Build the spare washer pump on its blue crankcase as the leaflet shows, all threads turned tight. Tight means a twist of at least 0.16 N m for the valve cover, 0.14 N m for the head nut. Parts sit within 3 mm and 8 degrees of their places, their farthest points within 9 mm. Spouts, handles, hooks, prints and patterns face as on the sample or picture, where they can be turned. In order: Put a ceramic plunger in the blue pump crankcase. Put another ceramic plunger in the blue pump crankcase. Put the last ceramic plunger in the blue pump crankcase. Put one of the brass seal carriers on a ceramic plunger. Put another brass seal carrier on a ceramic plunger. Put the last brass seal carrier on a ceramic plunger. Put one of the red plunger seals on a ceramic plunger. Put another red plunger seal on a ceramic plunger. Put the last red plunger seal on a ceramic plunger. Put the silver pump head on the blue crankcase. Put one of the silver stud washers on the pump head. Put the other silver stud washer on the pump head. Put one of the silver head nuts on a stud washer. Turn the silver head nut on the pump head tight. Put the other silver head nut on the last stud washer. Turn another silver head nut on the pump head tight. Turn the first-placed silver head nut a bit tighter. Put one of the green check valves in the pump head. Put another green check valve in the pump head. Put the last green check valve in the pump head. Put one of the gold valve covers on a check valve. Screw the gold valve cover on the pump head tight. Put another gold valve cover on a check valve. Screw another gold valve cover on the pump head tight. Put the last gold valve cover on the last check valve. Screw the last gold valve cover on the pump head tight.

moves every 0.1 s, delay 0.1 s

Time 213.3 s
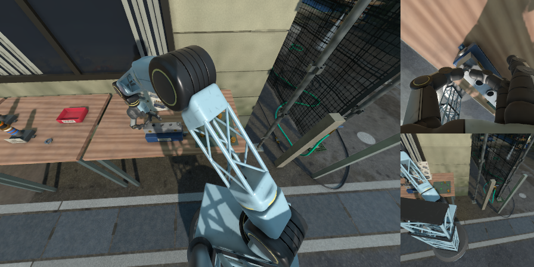C554 R406665387500600500568500574010t500481658i530595677m500514661r470595676e485543322

Rt500498500m500501499
Rt500497500m500502500
Rt500495500i500511494m500506500r500511494
Rt500497500i500517491m500505500r500517491
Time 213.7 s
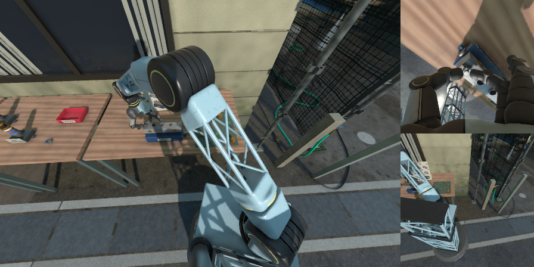C554 R406665388500600500569500572017t500478658i530600674m500518660r470600673e485543321

Rt500499500i500517490r500517490
Ri500516489r500515490
R500500499500490500500i500512491r500513490
R500499500500472500500i500510492r500510492
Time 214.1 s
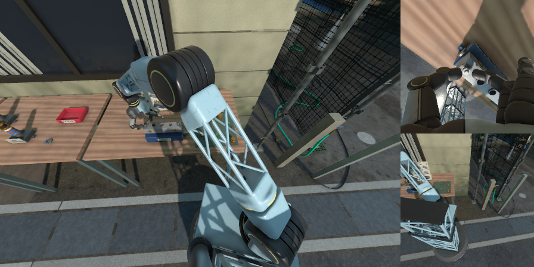C554 R406665387500600500566500575020t500477658i530618663m500520660r470617663e485543322

R500499500500457500500i500506495r500507495
R500499501500451500500r500504497
R500500500500450500500i500502498
R500500499500450501500e515504517
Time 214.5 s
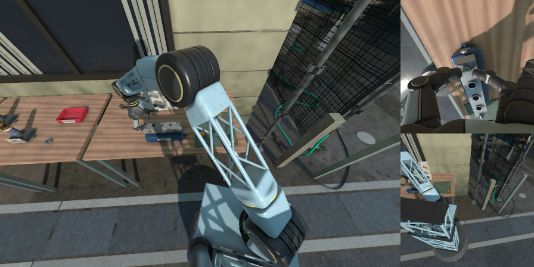C554 R406665388500600500508500600020t500477658i530624657m500520660r470625657e490544327

R500500499500451501500
R500500500500451500500i500503497
R499499500500451500500
R499500500499451500500
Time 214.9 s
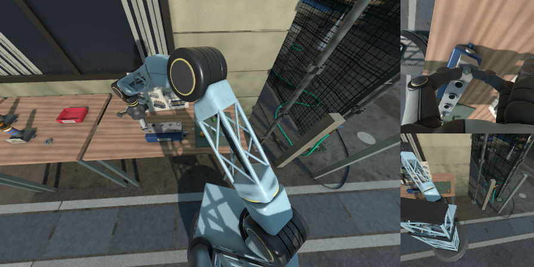C554 R406665387500600501442500581020t500477658i530622659m500520660r470625657e495546333

R501499499499451500500
R500500499500451501500
R500500499500451501500
R500500499500451500500
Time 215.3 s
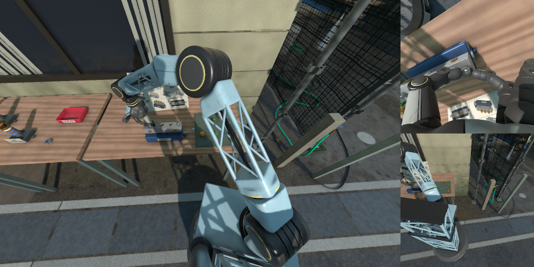C554 R406665387500600500403500525020t500477658i530622659m500520660r470625657e500549338

R500500499500451500500
R500500499499451500500e513511516
R501499500499451500500
R501499500500451500500
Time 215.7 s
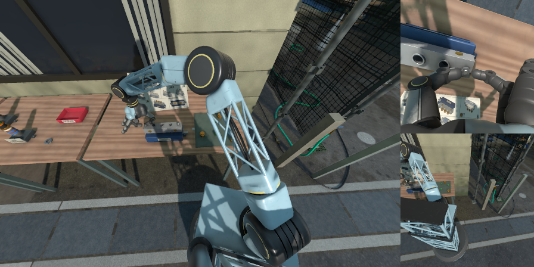C554 R406665387500600500410500457020t500477658i530622659m500520660r470625657e504553344

R500500498500451501500
R501500499500452501500
R501500500500453500500
R500500500500453500500e510514514
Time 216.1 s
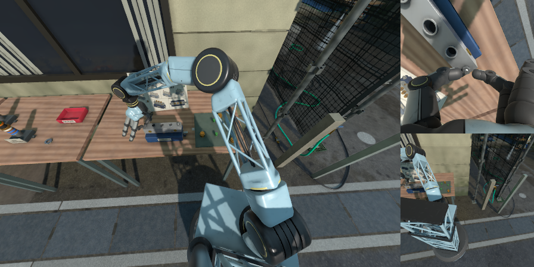C554 R406665387500600500457500410020t500477658i530622659m500520660r470625657e508557349

R500499499500453500500
R502500500499453501500t500503500i500502498m500497500
R501500499500453501500t500505500m500495500
R501500500500455500500t500505500m500495500
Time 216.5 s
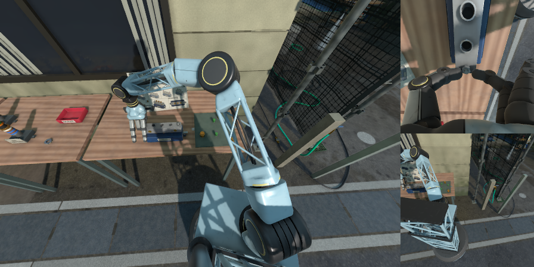C554 R406665387500600500522500402015t500479658i530622660m500518660r470625657e512562354

R501500500500467500500t500504500i500503497m500495500
R500500500500484500500t500499499m500495499
R500500499500510500500m500495500
R500500499500532500500m500495500e496493494
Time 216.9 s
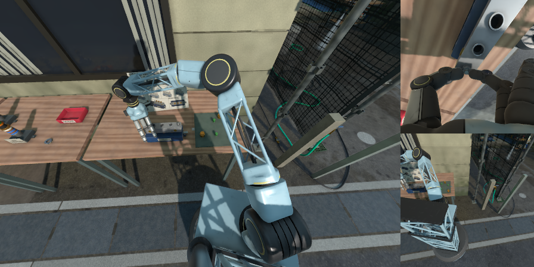C554 R406665387500600500545500411008t500480658i530621660m500512660r470625657e513564355

R500500499500545500500m500495500
R500500500500547500500t500502500m500498499
R499500500500547499500t500505499i500501499m500497498r500496503
R499500500500548499500t500505498i500498501r500493506
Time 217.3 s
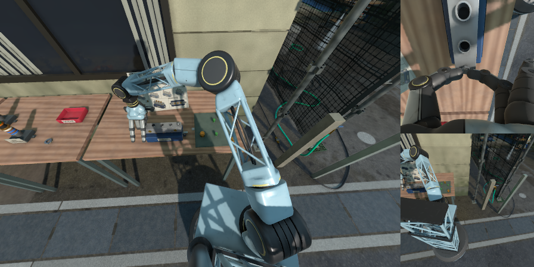C554 R406665387500600500483500402007t500479658i530621661m500509660r470624658e510559351

R500500500500549500500t500505498i500496503m500496497r500493506e491489489
R500501500500549500500t500505498i500496503m500494497r500492506
R501500501500549500500t500505498i500497502m500494497r500492506
R500500501500549499500i500498501m500493497r500492506
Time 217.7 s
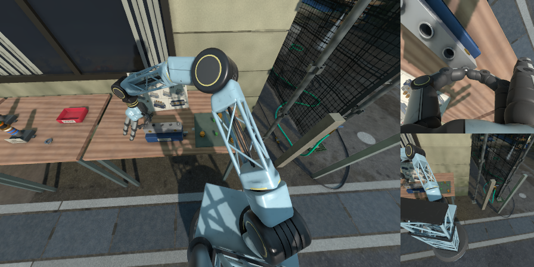C554 R405665387500600500424500435003t500483657i530611668m500509659r470614665e506554346

R501500501500549499500i500499501r500492505
R500500501500549500500t500504498i500501500m500492496r500492505
R501500501500549500500r500493504e491492489
R501500501500548500500r500492504
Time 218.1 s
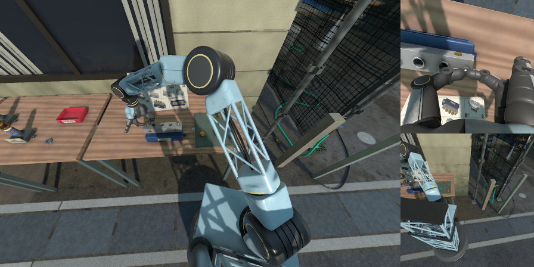C554 R405665387500600500400500499002t500483657i530608670m500509660r470605671e501550341

R501501501500548499500i500498501
R502501501500549499500i500496502r500494503
R502501500500549499500i500495503r500495502
R502501500500549500500i500495503
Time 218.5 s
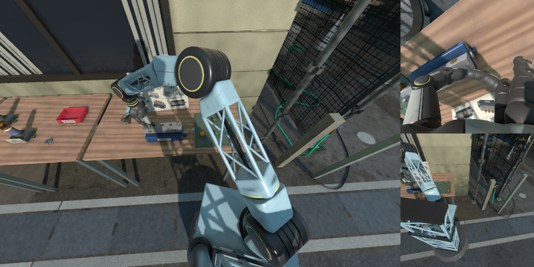C554 R405665387500600500422500562002t500484657i530605672m500509660r470597675e497548335

R502501500500549500500
R502501500500549499500i500497501
R502501499500549499500e490495487
R502501499501549499500i500498501
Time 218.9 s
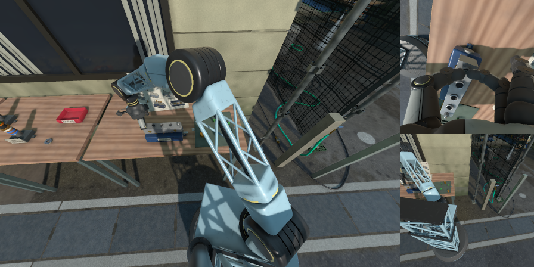C554 R406665388500600500479500598002t500484657i530600674m500509660r470595676e492545330

R502501499501549500500i500496502
R501501498500548500500
R501501498500548500500
R501501498500542499500t500502499i500500499m500495497
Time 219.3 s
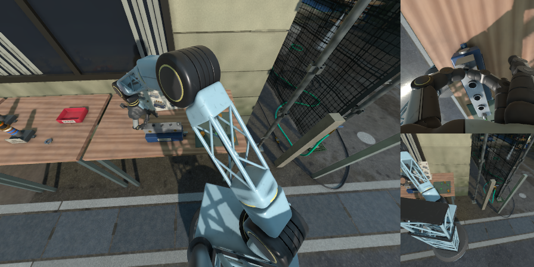C554 R406665388499600500546500589002t500483657i530597676m500509660r470595676e487544324

R500501498500529499500t500501500i500502499m500499500
R500501498500515500500t500499500m500501500
R500501498500506500500
Rt500498500m500502500
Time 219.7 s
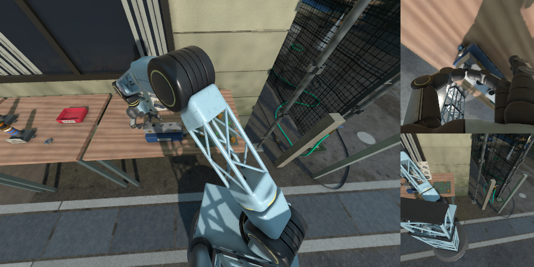C554 R406665388500600500570500572003t500483657i530599675m500510660r470595676e485543321

Rt500498500
Rt500494500m500505500
Rt500490501i500512493m500511501r500514493
Rt500490501i500516490m500512501r500517491
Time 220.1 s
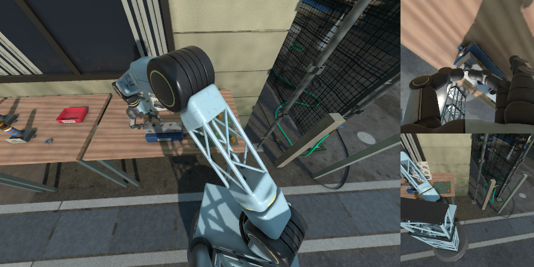C554 R406665387500600500569500572012t500478657i530601673m500514659r470598675e485543321

Rt500496501i500516489m500511501r500517490
R500500501500491500500t500501500i500514489m500504500r500516489
R500500501500472500500t500504500i500511492m500499500r500513490
R500500500500457500500m500497500r500509493
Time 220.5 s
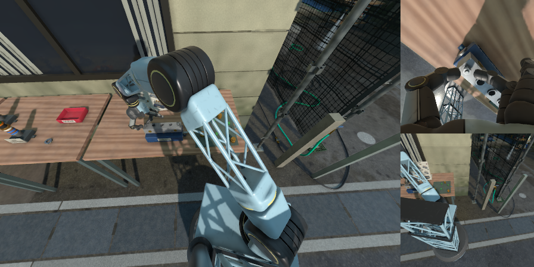C554 R406665387500600500557500582024t500475658i530621660m500523660r470621660e486544323

R501500500500450501500i500504497
R500499500499450501500r500504496
R500500500499450500500m500499500r500502498e515506518
R499500500500450500500r500502498
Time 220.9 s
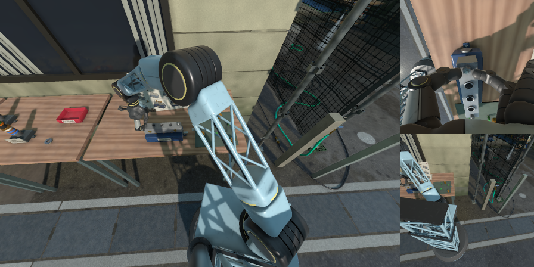C554 R406665387500600500482500598020t500477658i530625657m500520660r470622659e491545329

R499500500500450501500r500503497
R500499499500450501500
R500500499500450500500
R500500499500450500500r500504496
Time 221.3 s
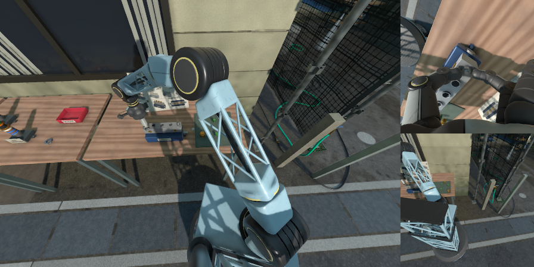C554 R406665387500600501422500563019t500478658i530625657m500520660r470622659e496547335

R500500500499450500500
R500500500499450500500
R500500499500450501500
R500500498500451501500
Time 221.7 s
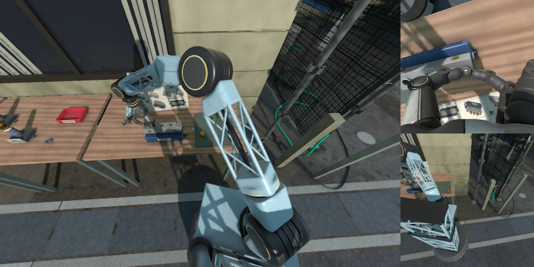C554 R405665387500600500400500506019t500478658i530625657m500520660r470622659e501550340

R501499499500452500500
R500499500500452500500e512512516
R500500499500452500500
R501500499499452500500
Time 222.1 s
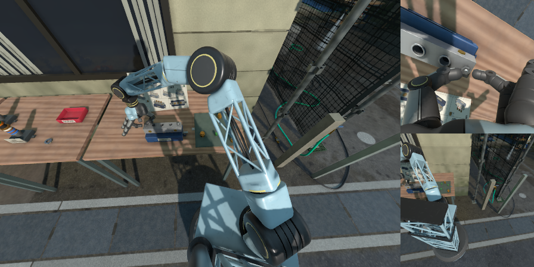C554 R406665387500600500419500442019t500478658i530625657m500520660r470622659e506554346

R501499499500452500500
R501500500500452501500
R501500500500452501500
R501500500500453500500
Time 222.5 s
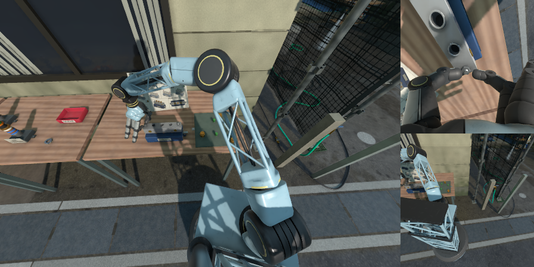C554 R406665387500600500474500404019t500478658i530625657m500520660r470622659e510558351

R500500499500453500500
R501500500500452500500e509515513
R502500500500453500500
R501500501500454501500
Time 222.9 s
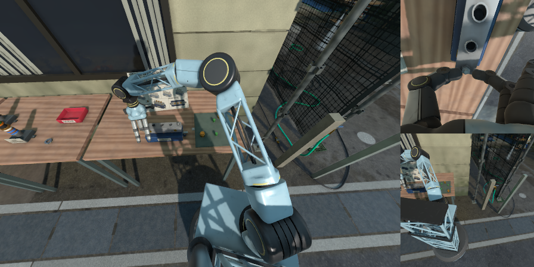C554 R406665387500600500539500408019t500478658i530625657m500520660r470622659e513564355

R501500500500454500500t500503500m500498500r500503497
R501500500500454500500t500505500m500495500
R500500500499456500500e506515510
R500500500500468501500t500499500m500495500r500503497
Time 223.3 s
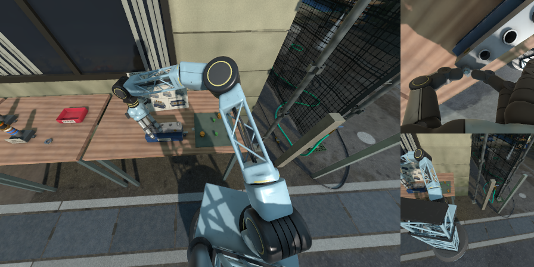C554 R406665387500600500587500450013t500480658i530625657m500516660r470621660e516569359

R501500501500484500500m500495500
R500500499500509500500m500495500
R499500499500531500500m500499500e493486490
R499499499500544500500t500502499i500499501m500497498r500503497e489476483
